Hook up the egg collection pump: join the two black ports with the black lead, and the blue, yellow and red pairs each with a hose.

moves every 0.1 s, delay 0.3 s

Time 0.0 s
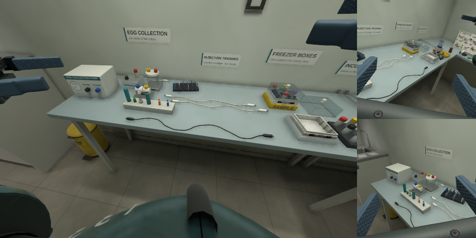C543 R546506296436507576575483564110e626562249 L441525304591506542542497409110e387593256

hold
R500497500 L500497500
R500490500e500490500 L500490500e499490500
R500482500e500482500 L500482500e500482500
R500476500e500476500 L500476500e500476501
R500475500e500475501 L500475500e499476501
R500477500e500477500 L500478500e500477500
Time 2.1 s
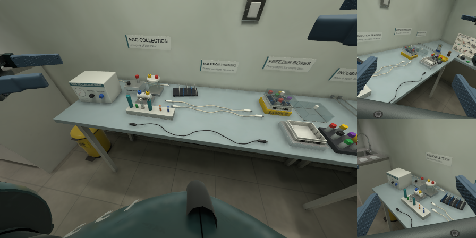C544 R546505297436507576575483564110e626562250 L441525305591506542542497409110e387592256

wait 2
R506505506497499496490 L503494510502502502492
R513511513495499492480 L506488521504504505481
R521518521491498488500 L510483535506507509500
R526524525489498484481 L513481543508508512479e470438519
R525525523489497484500 L513486543508507514500e471433513
R520523518491498486500 L510494538507505514500e483443514
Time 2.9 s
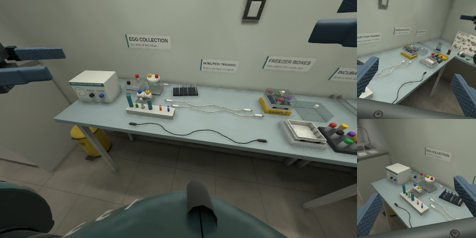C544 R549508300436516575573481566096e626561248 L442522310592509538538502408097e382583262

R516521516492498487500 L508499534506504514500e498463523
R517525517491498486491 L508505535506503517489e511477535
R520532520489497483500 L510515538507503522500e520484542
R521537521487497480491 L510526537506502525489e522487539
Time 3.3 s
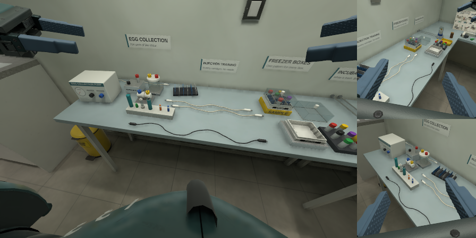C544 R558517308438538569566477571081e627559248 L447517325592522531528516405080e374564267

R520539520487497479500 L508535533504501527500
R518541517487496479491 L504542527503499528490
R517541516488496479500 L502545522502498528500
R516542515488496479491e496491511 L501548518500497527491
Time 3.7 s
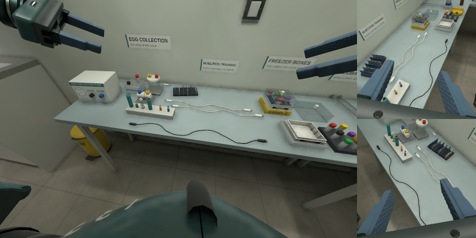C544 R567532317450565557555473579063e626556253 L451525342581549531515533407060e383555285

R514542514488497479500e498486508 L500551515499497527500
R514543513488497479491e498484508 L499553511498497527491
R513544511488496479500e497487509 L497553508497497527500
R512544510489496478495e494488513 L496553506496497527500
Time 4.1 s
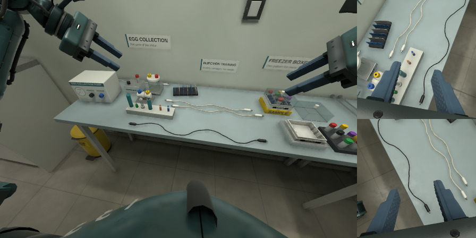C544 R574550324470586540542474587046e624552257 L452544352555577533504538407042e387553291

R510544509489496478500e492491515 L496552504495497527500
R509545508488497479500e490489517 L496552502495497527500e515498513
R508546507488497479500e488488519 L496551501494497527500e515493513
R508546506489496479500e486491521 L495550500493497527500e519489516
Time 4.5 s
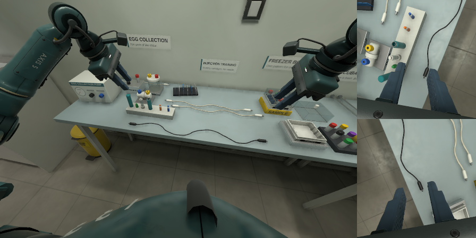C544 R579566328493596526530478593032e623548261 L451563355524592532495534406033e391554294

R507545505489496479500e482495523 L495547499493498526500e523487518
R507545503489497479500e479494525 L494545498492498526500e526487518
R505545501489497478500e475493527 L494543497491498526500e534491520
R505539501490497481500e475499524 L494536497492498523500e534493518
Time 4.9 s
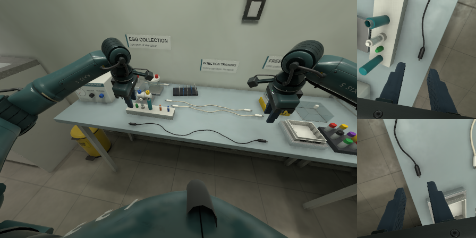C544 R582585331523597509520486597032e618544269 L449586356486596523488522403033e399552300

R503530500492497486500e480504519 L496526498494499518500e529496513
R502518499496498492500e487503511 L497515499496500511500e519497508
R500508499499499496500
R500501500500500499500
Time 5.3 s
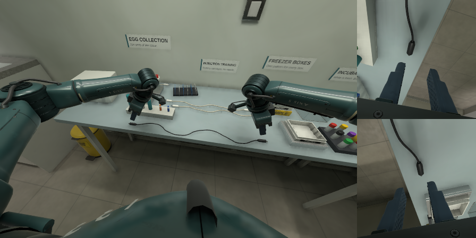C544 R586604332553585495512498599032e606543281 L446604355449585510486504401033e414547309

hold
hold
R505506501500501500495 L498505503500502500495e500498500
R510512502500503501491 L496511507500504500492e500495500
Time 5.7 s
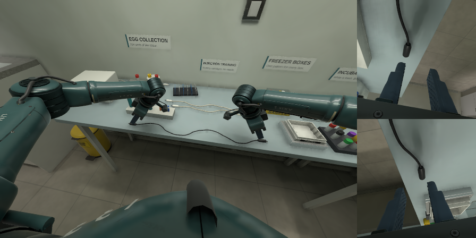C544 R586607331557582494511500599032e605543282 L446607355443582508486500401033e416547310

R516518503500504501500 L493517511500507500500e501498501
R518521504500504501500 L492520512500508500500
R516521503500503500500 L492520510500507500500
R512518502500502500500 L494517507500504499500
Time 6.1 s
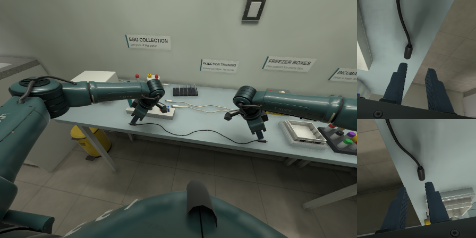C544 R589610332556582492514500599023e606545282 L445610357444582510482500402025e416546310

R508516501500501500500 L496514503
R504513500 L498511501500501500500
R501509500 L499508500
R500506500 L500506500
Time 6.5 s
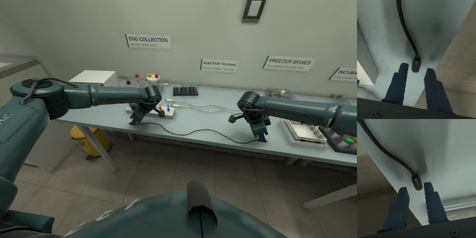C544 R595618333556582490518500598023e606549281 L442617360445582515474500403025e416549310

R499503500
hold
hold
R499501500500500500477 L500500500500500500475
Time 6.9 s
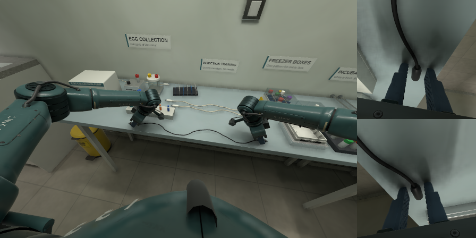C544 R595621333556582490518500598023e606550281 L441621360445582515474500404025e416550310

hold
L500500500
hold
hold
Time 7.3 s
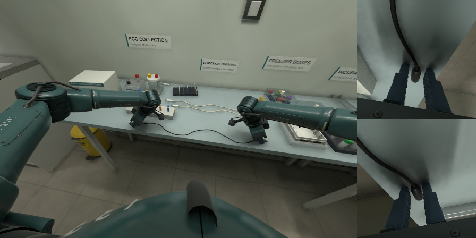C544 R595621333556582490518500598014e606550281 L441621360445582515474500404018e416550310

hold
L500500500500500500513
hold
hold
hold
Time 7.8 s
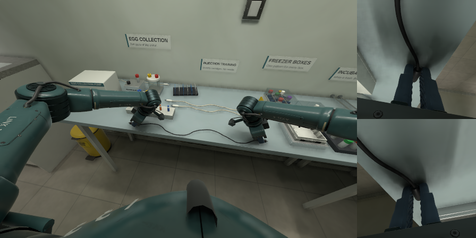C544 R595621333556582490518500598011e606550281 L441621360445582515474500404018e416550310

hold
hold
L500501500
L500503500
L500504500500500500476
hold
L500504499
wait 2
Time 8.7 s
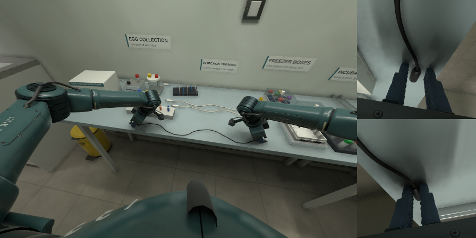C544 R595621333556582490518500598011e605550282 L441621361445582516474501404016e416550310

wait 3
L500503499499500500513
L500501499
L501500500
L500499502
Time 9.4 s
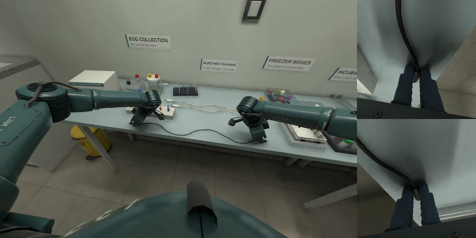C544 R595621333556582490518500598011e605550282 L442621361445582516474501404012e416550310

L497498502
L493499503
L494502502
L497505501
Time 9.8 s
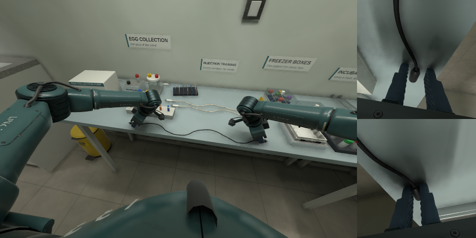C544 R595621333556582490518500598011e606550281 L442620361445582515474500404025e416550310

L499504500
hold
hold
L499503500499500500476
